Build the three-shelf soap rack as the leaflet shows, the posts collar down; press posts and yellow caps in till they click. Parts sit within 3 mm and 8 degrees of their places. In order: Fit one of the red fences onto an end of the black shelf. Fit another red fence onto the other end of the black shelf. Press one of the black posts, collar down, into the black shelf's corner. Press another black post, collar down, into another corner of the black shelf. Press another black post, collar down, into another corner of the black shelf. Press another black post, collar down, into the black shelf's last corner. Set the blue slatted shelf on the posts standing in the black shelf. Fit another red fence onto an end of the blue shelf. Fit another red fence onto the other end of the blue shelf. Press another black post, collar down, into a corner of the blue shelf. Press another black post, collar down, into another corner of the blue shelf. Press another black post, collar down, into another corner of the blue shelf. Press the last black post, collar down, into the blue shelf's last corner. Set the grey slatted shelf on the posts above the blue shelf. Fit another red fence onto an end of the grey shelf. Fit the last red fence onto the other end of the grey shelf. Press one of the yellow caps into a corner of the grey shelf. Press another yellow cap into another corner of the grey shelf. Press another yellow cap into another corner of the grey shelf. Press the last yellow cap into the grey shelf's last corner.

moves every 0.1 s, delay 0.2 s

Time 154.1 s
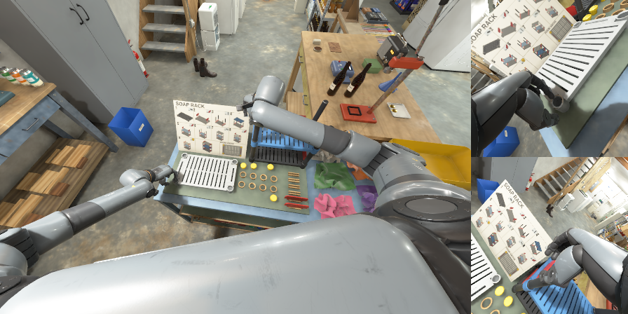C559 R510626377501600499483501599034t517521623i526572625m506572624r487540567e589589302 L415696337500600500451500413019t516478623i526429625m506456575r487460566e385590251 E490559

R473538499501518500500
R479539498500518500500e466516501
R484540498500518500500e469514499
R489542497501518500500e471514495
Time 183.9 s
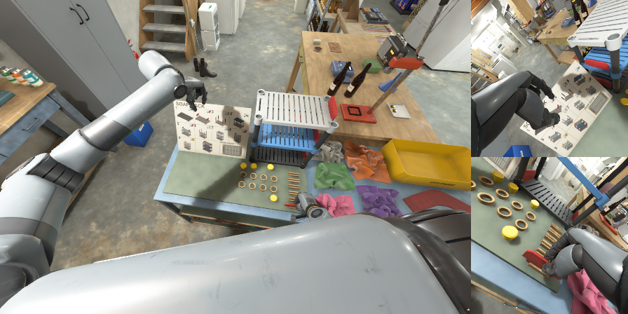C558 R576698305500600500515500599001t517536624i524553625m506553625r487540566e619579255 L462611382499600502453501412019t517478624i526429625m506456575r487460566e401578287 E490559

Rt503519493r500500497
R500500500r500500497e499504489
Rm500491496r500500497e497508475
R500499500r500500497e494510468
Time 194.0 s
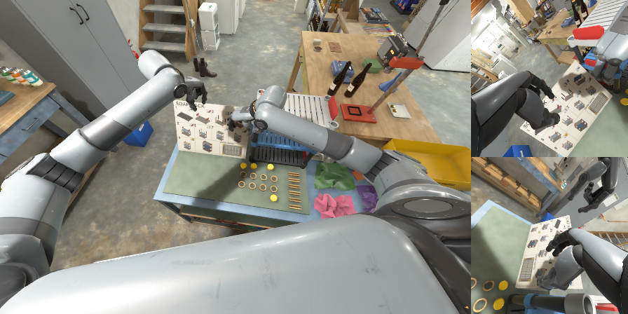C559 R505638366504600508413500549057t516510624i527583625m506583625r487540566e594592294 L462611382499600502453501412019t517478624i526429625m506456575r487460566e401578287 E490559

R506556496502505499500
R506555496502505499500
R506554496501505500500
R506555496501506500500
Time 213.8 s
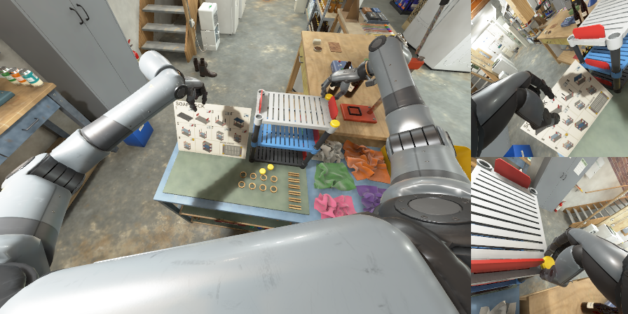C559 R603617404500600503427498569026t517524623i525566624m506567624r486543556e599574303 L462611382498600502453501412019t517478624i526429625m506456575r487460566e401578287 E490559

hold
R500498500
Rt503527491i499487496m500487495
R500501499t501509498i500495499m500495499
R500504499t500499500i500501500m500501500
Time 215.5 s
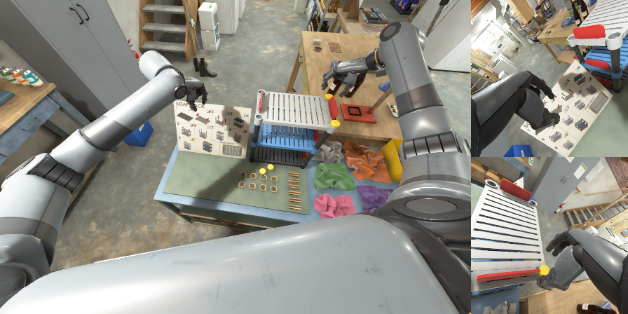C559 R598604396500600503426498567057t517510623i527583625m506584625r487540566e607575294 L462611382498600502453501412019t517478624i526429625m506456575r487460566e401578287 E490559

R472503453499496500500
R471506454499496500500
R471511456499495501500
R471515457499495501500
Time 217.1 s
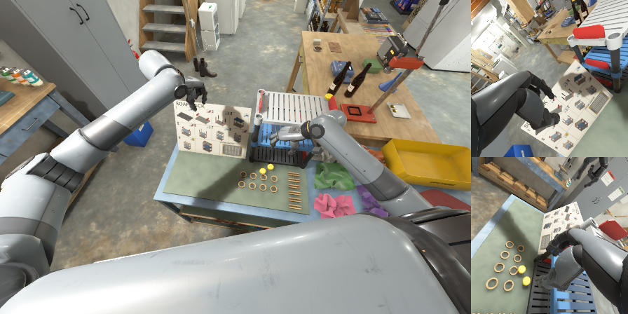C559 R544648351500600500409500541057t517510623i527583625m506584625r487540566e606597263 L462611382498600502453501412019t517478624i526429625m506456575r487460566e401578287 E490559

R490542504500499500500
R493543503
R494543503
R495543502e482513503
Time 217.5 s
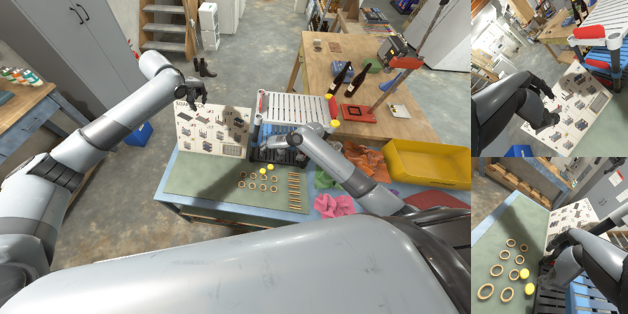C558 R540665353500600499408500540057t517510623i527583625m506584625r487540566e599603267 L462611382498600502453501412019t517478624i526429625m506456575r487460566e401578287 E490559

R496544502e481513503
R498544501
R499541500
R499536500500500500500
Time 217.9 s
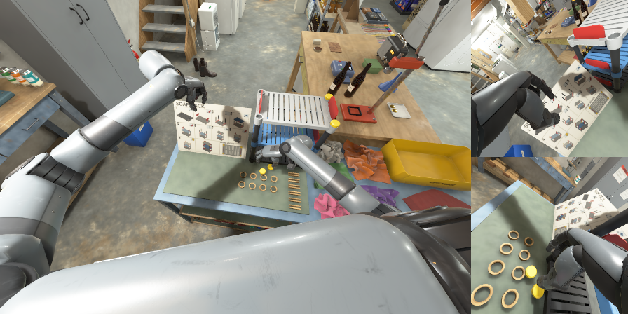C559 R538685354500600499408500540057t517510623i527583625m506584625r487540566e592608269 L462611382498600502453501412019t517478624i526429625m506456575r487460566e401578287 E490559

R499526499
R500514500
R500507499
R500504500
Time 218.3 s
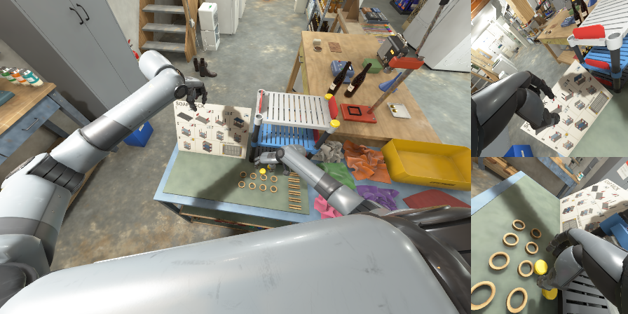C559 R538696354500600499408500540057t517510623i527583625m506584625r487540566e587610271 L462611382498600502453501412019t517478624i526429625m506456575r487460566e401578287 E490559

R500502500
hold
hold
R500503500t500505500i500495500m500495500
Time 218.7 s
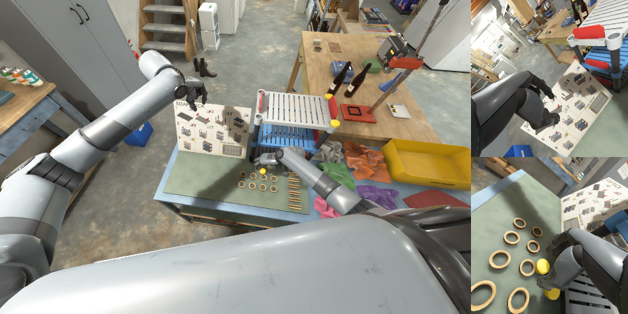C559 R538698354500600499408500540057t517510623i527583625m506584625r487540566e586610272 L462611382498600502453501412019t517478624i526429625m506456575r487460566e401578287 E490559

R500508500501499500500
R500510500t500505500i500495500m500495500
R500511500t500504500i500495500m500495500
R499509500t500504500i500495500m500495500
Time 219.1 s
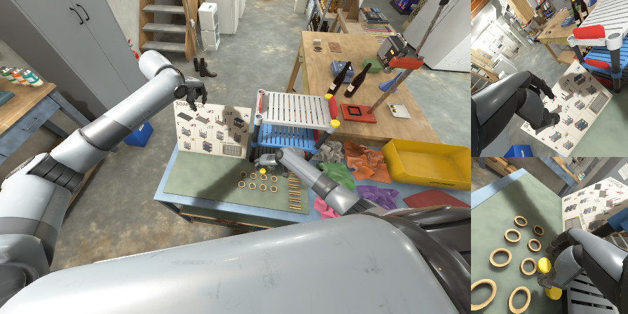C558 R538701354500600500408500539047t517515624i526578625m506578625r487540566e585611273 L462611382498600502453501412019t517478624i526429625m506456575r487460566e401578287 E490559

R500507500t500504500i500495500m500495500
Rt500504500i500495500m500495500
R500501500t500504500i500495500m500495500
Rt500504500i500495500m500495500
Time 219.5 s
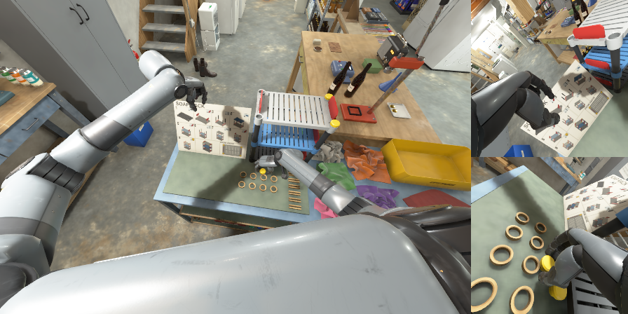C559 R538704354500600500408500539036t517520624i526571625m506572625r487540566e583611274 L462611382498600502453501412019t517478624i526429625m506456575r487460566e401578287 E490559

Rt500504500i500495500m500495500
Rt500504500i500495500m500495500
Rt500506499i500497499m500497499
R500499499t502520495i499492497m500492496r500501498
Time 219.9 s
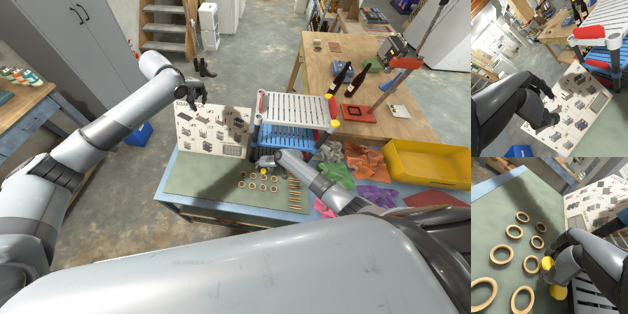C559 R538704354500600500408500539030t517521624i525567625m506568625r487540566e583611274 L462611382498600502453501412019t517478624i526429625m506456575r487460566e401578287 E490559

R500495499t503533489i499486495m500486493r500500497
R500487500t504535487i499483495m500484493r500500497
R501476500t504535487i499482495m500483493r500500497
R501465500r500500497
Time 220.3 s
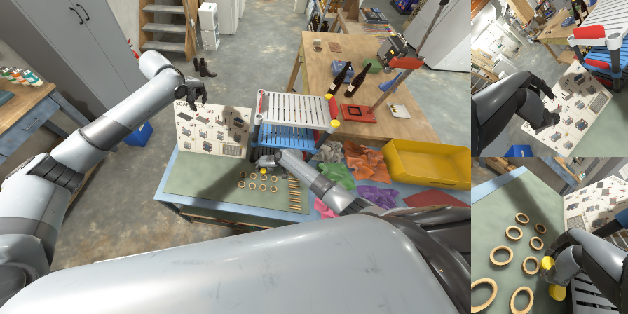C559 R538701354500600500408500539026t516524623i525566624m506567624r487540564e584611273 L462611382498600502453501412019t517478624i526429625m506456575r487460566e401578287 E490559

R499456500r500500497
R498450499i499482494r500500497
R498447500
R497447499r500501498
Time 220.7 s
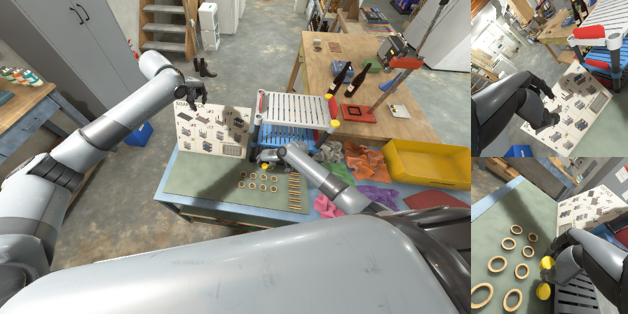C558 R538682354500600501408500539026t516524623i525566625m506567624r487540560e592608269 L462611382498600502453501412019t517478624i526429625m506456575r487460566e401578287 E490559

R496447499500501500500
R494448499
R492447499499501501500r500501499
R489449498499502501500
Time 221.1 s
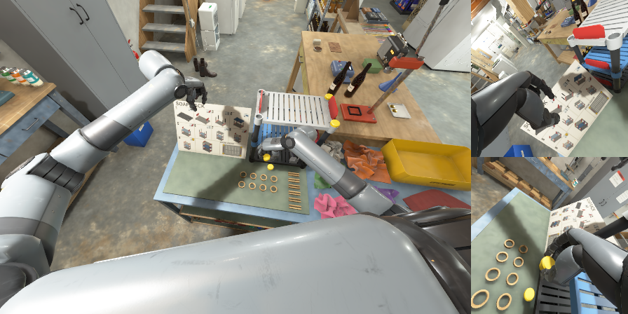C559 R536659354500600501408500540026t516524623i525566625m506567624r487541558e599603267 L462611382498600502453501412019t517478624i526429625m506456575r487460566e401578287 E490559

R483450497500504500500e501498505
R479452497500504500500
R478453504500504500500
R480454512500504500500
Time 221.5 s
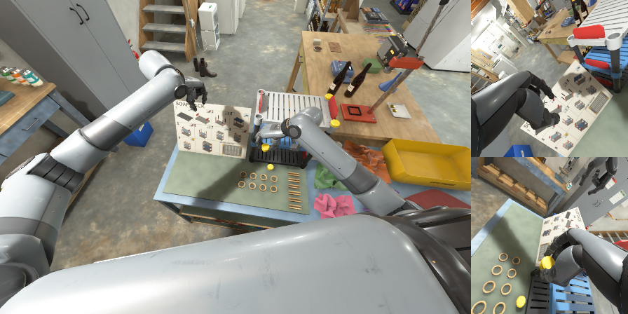C558 R528637352499600501410499544026t516524623i525566625m506567624r487542557e600601270 L462611382498600502453501412019t517478624i526429625m506456575r487460566e401578287 E490559

R484456520500504500500
R488458527500503501500
R492459532500503501500
R494461535500503500500
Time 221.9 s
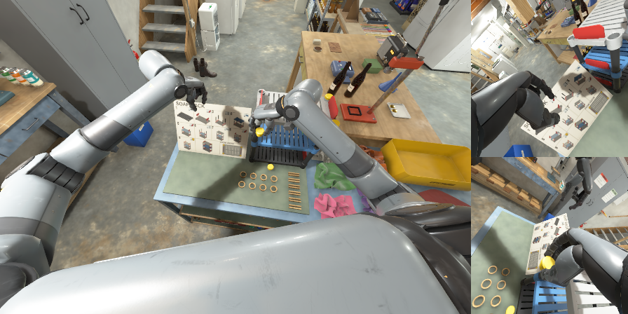C558 R521617361499600501413499549026t516524623i525566625m506567624r487542557e596598284 L462611382498600502453501412019t517478624i526429625m506456575r487460566e401578287 E490559

R497465539500503500500
R501471542500503500500
R505478546501504500500
R507485549501504500500
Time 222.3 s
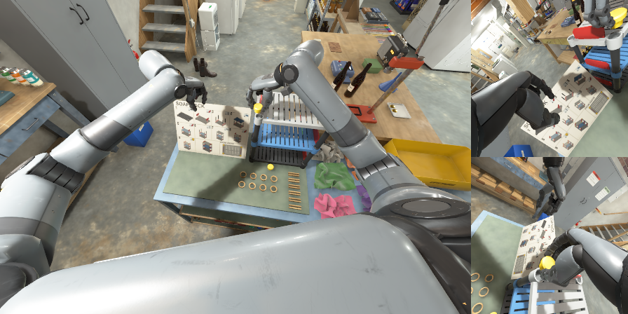C558 R521600380500600501416499554026t516524623i525566625m506567624r487542557e590590300 L462611382498600502453501412019t517478624i526429625m506456575r487460566e401578287 E490559

R510493550501504500500
R512499550501504500500
R513505548501505500500
R513512543501505500500t506535486r500501499
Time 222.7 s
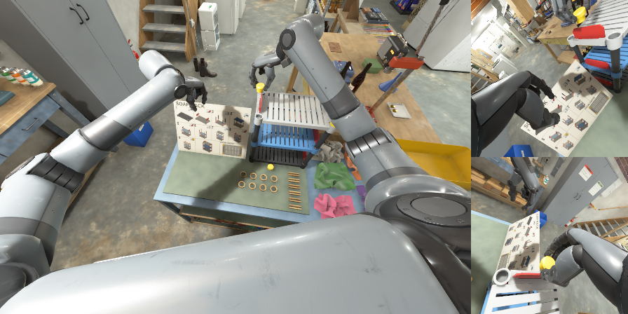C559 R524597400499600501419499558026t516524623i525566625m506567624r487542557e581581312 L462611382498600502453501412019t517478624i526429625m506456575r487460566e401578287 E490559

R510521532
R506527519
R504523509
R502515503
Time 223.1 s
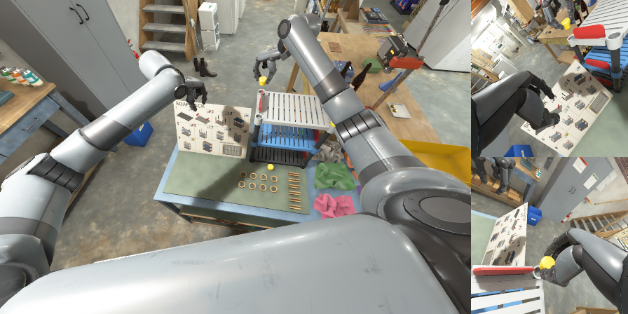C559 R528605414499600501421499562026t517525623i525566625m506567624r486543556e574576317 L462611382498600502453501412019t517478624i526429625m506456575r487460566e401578287 E490559

R501508500
R500505499
hold
hold
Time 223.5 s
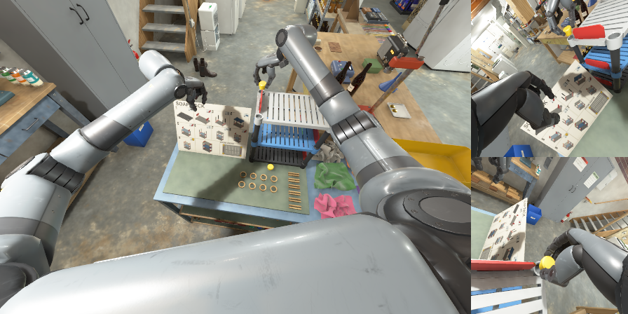C558 R529609415499600502421498562026t517525623i525566625m506567624r486543556e573578317 L462611382498600502453501412019t517478624i526429625m506456575r487460566e401578287 E490559

hold
hold
R501504499500500501500t504534487
R501508498499500502500
R501510499
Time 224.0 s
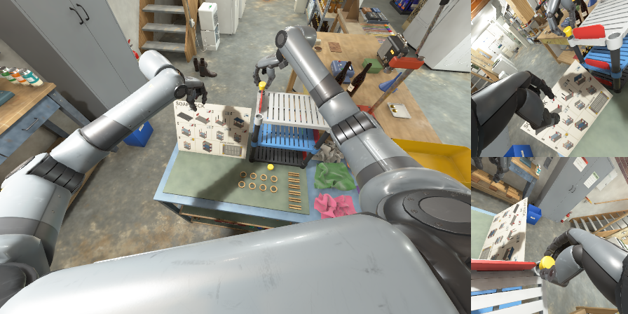C559 R529610415499600502422498562026t517525623i525566625m506567624r486543556e573578317 L462611382498600502453501412019t517478624i526429625m506456575r487460566e401578287 E490559

R500510500
R500513500
R500516499
R500515499
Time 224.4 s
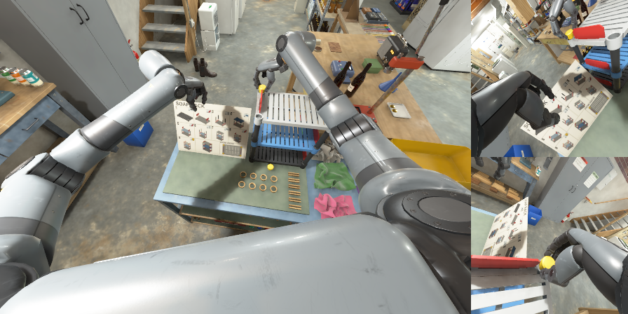C559 R529614415497600501422497562026t517525623i525566625m506567624r486543556e573580316 L462611382498600502453501412019t517478624i526429625m506456575r487460566e401578287 E490559

R501513499
R501513499499500500500
hold
R501508500
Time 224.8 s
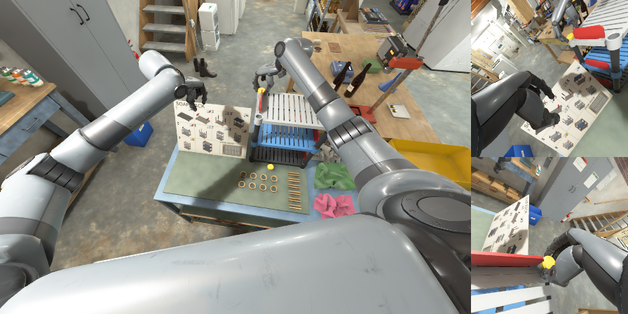C558 R529617416497600502422497562026t517525623i525566625m506567624r486543556e572581317 L462611383498600502453501412019t517478624i526429625m506456575r487460566e401578288 E490559

R501503500
R501499500
R501496499
R500495499
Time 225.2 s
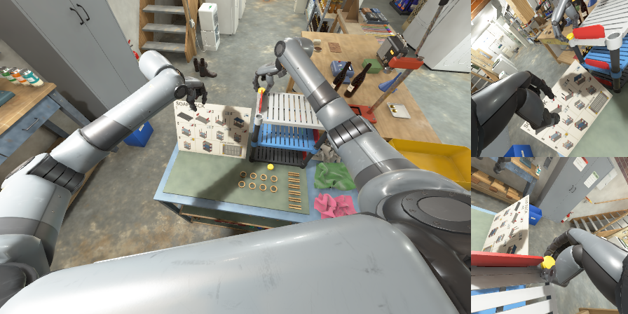C559 R529617415497600501422498562026t517525623i525566625m506567624r486543556e573580316 L462611382498600502453501412019t517478624i526429625m506456575r487460566e401578287 E490559

R500494499
hold
hold
hold
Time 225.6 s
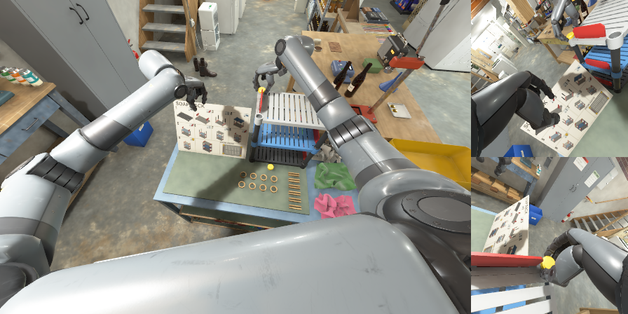C559 R529616415497600500422498562026t517525623i525566625m506567624r486543556e573580316 L462611382498600502453501412019t517478624i526429625m506456575r487460566e401578287 E490559

hold
R500501500t502518495i499491497m500491497
R500504499t500501500i500499500m500499500
R500503499t500499500i500501500m500501500
Rt500499500i500501500m500501500
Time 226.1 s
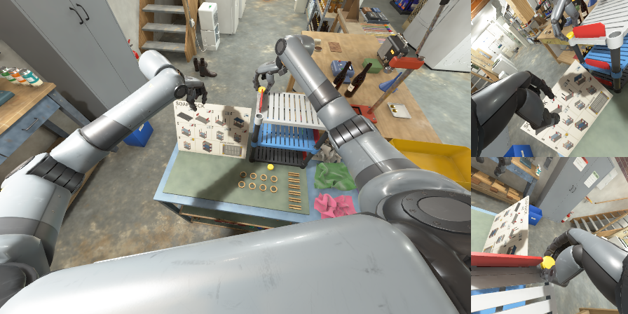C559 R529616415497600500422498562027t517524623i525567625m506568625r486543556e573580316 L462611382498600502453501412019t517478624i526429625m506456575r487460566e401578287 E490559

Rt500499500i500502500m500502500
R500498499t500498500i500502500m500502500
R500493499t500493499i501508499m500508499r500498504
R500487499t500489500i501512500m500514499r500497506
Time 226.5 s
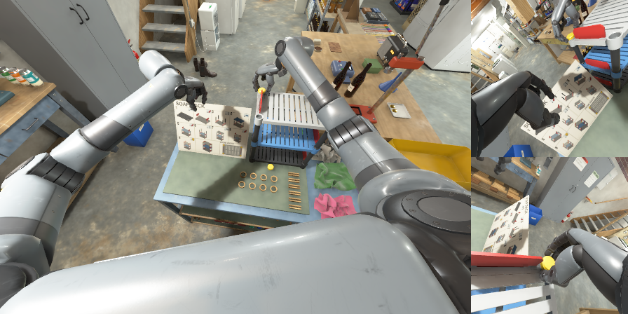C559 R529616415497600501422498562032t517522623i526570625m506571625r486543556e573580316 L462611382498600502453501412019t517478624i526429625m506456575r487460566e401578287 E490559

R500477497t500490500i501512500m500511500r500498507
R498469491i501507500r500499506
R496469477501498500500r500500504
R494474464501497499500
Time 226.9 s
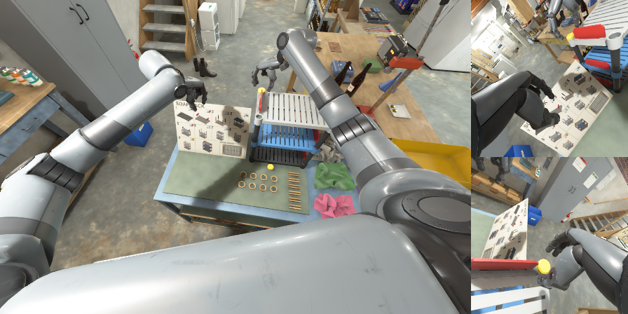C559 R529607413497600501422497562056t517511623i527583625m506583625r487540564e575579316 L462611382498600502453501412019t517478624i526429625m506456575r487460566e401578287 E490559

R493477456501496499500r500500501
R492478452501496499500r500500501
R492481451501496499500
R492484451501495500500
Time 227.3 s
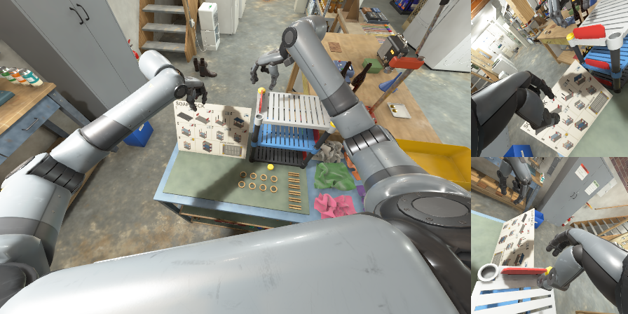C558 R525595392499600504418497557058t516510623i527584625m506584625r487540566e585584309 L462611382498600502453501412019t517478624i526429625m506456575r487460566e401578287 E490559

R493491449501495500500
R496500448502494499500
R501514453502493498500
R506527459502492498500
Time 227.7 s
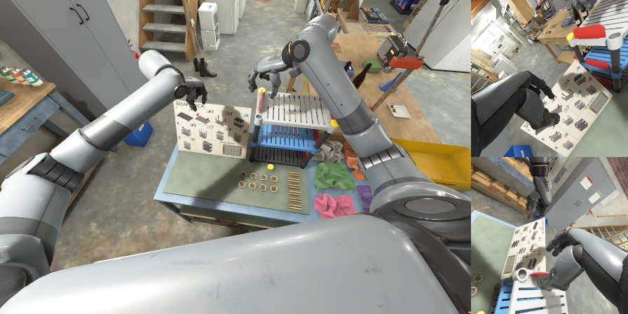C559 R523592373500600507414496551058t516510623i527584625m506584625r487540567e593589298 L462611382498600502453501412019t517478624i526429625m506456575r487460566e401578287 E490559

R510539469502492498500
R513546479502492498500
R514549488502493498500
R514551493502494499500
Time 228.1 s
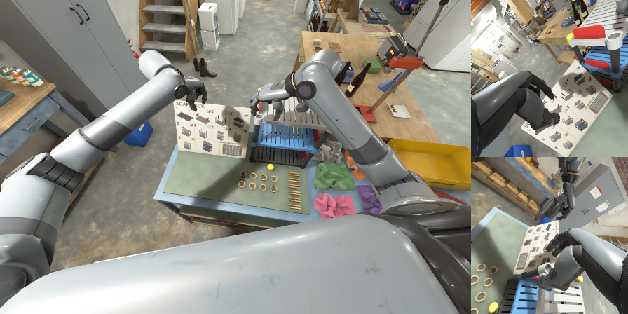C558 R528611359502599512408497539058t516510623i527584625m506584625r487540567e600595282 L462611382498600502453501412019t517478624i526429625m506456575r487460566e401578287 E490559

R514552496502494499500
R514551497503495499500e500509477
R514551496503495499500e499508479
R515550496502495498500e499506483
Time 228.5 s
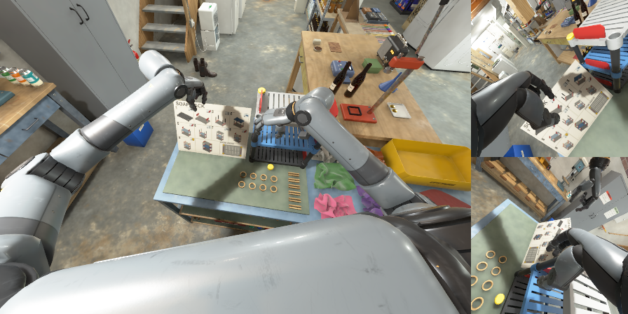C559 R533631357502599516405497532058t516510623i527584625m506584625r487540567e602599270 L462611382498600502453501412019t517478624i526429625m506456575r487460566e401578287 E490559

R515550497502495498500
R514551497502495499500
R515550497502495499500
R515551496503495499500
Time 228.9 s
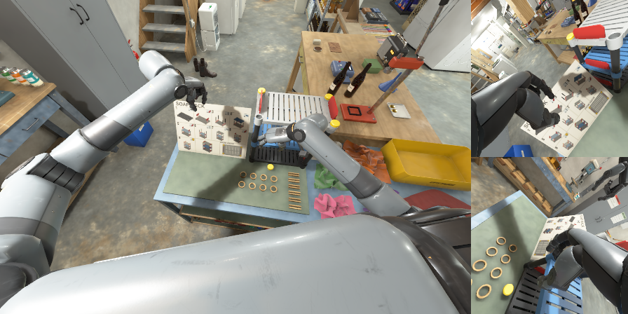C558 R540653356503598519403498525058t516510623i527584625m506584625r487540567e602601264 L462611382498600502453501412019t517478624i526429625m506456575r487460566e401578287 E490559

R514550497503494498500
R513550498503493498500
R511547503502495499500
R509546507
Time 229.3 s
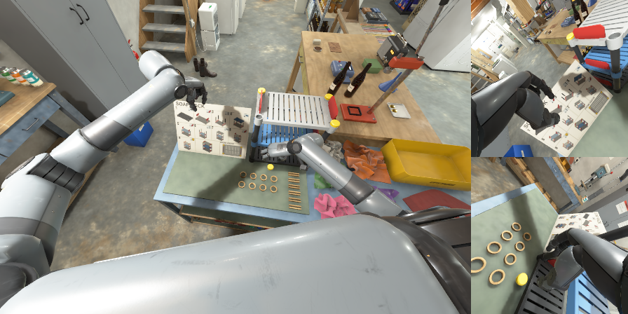C558 R547678355503597524401499515058t516510623i527584625m506584625r487540567e599603264 L462611382498600502453501412019t517478624i526429625m506456575r487460566e401578287 E490559

R506540510
R504533510
R503522508
R501512504
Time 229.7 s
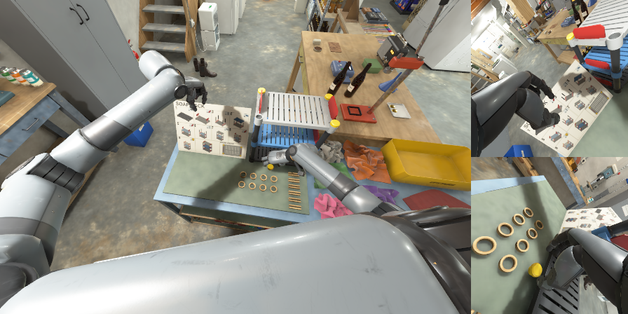C559 R549694359503597524401499514058t516510623i527584625m506584625r487540567e592607270 L462611382498600502453501412019t517478624i526429625m506456575r487460566e401578287 E490559

R500506502
R501504501
hold
hold
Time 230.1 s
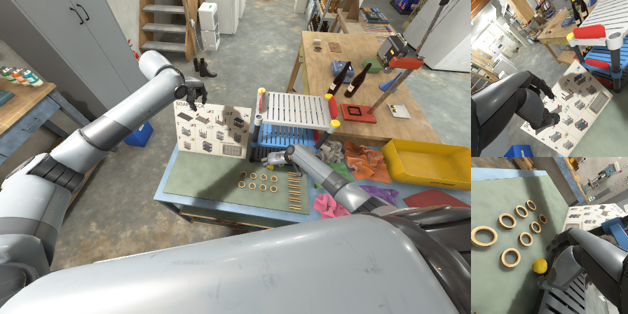C558 R550698361503597524401500515058t516510623i527584625m506584625r487540567e590608273 L462611382498600502453501412019t517478624i526429625m506456575r487460566e401578287 E490559

hold
R500504501t500506500i500495500m500495500
R501507502
R500510501i500495500m500495500
R500511500t500504500i500495500m500495500
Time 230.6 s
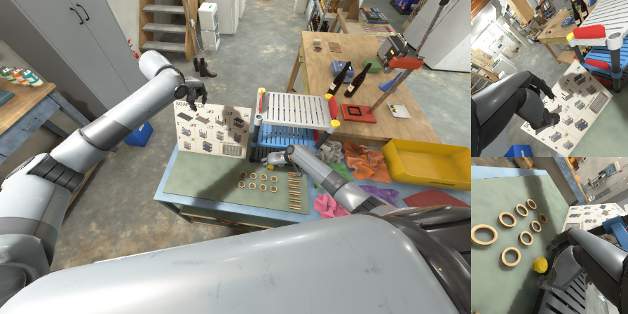C558 R550699361503597524401500515052t517512623i527581625m506581625r487540567e589608274 L462611382498600502453501412019t517478624i526429625m506456575r487460566e401578287 E490559

R500509500t500504500i500495500m500495500
R500506501t500504500i500495500m500495500
R500504500t500503500i500495500m500494500
Rt500503500i500495500m500495500
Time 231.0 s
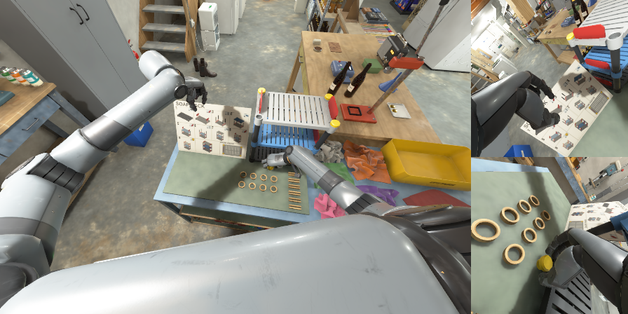C559 R550703361503597524401500515041t517518623i526575625m506575625r487540567e586609276 L462611382498600502453501412019t517478624i526429625m506456575r487460566e401578287 E490559

Rt500503500i500495500m500494500
Rt500504500i500495500m500494500
Rt500504500i500495500m500494500
Rt501505499i500497499m500497498
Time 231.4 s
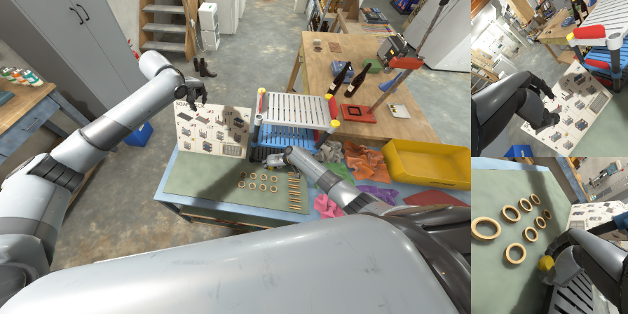C559 R550704361503597524401500515031t517521623i526569625m506568625r487540567e586609276 L462611382498600502453501412019t517478624i526429625m506456575r487460566e401578287 E490559

Rt502519495i499492497m500492496r500500498
R500495498t503532489i499486495m500486493r500500497
R499488495t504535488i499483495m500484493r500500497
R498477490t504534488i499482495m500483493r500500497
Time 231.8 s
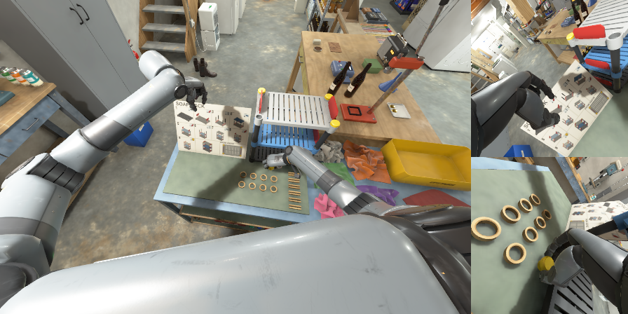C559 R550704361503597524401500515027t517523623i525567624m506566624r487540566e587609275 L462611382498600502453501412019t517478624i526429625m506456575r487460566e401578287 E490559

R496466486r500500497
R493457486r500500497e521493476
R491451488500501500500t504534487r500500497
R489448493500503500500
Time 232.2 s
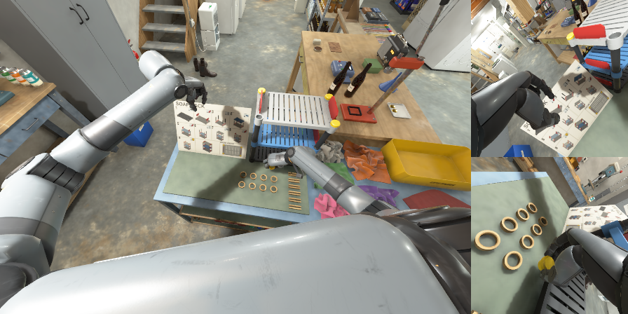C558 R548689356503597524401500514026t516523623i525567625m506566624r487540561e595606266 L462611382498600502453501412019t517478624i526429625m506456575r487460566e401578287 E490559

R487448497500504500500r500501497
R486447499500504500500
R485448500500504500500
R485448500500504501500t505534488i499482494r500501499
